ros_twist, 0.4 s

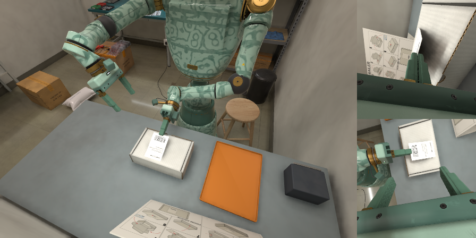R 570 -95 1116, -5 47 -88, 100 10 0, 88. L 526 16 915, 93 10 -35, -34 -3 -94, 0. Base. Camera 896 297 1534, -58 -30 -75, -44 90 -3

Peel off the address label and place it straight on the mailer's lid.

right_twist: {linear: {x: 0.000, y: 0.000, z: 0.000}, angular: {x: 0.00, y: 0.00, z: 0.00}}
right_gripper: {position: 0.088}
left_twist: {linear: {x: -0.013, y: -0.001, z: -0.045}, angular: {x: 0.00, y: 0.00, z: 0.00}}
left_gripper: {position: 0.000}
cmd_vel: {linear: {x: 0.000, y: 0.000}, angular: {z: 0.000}}
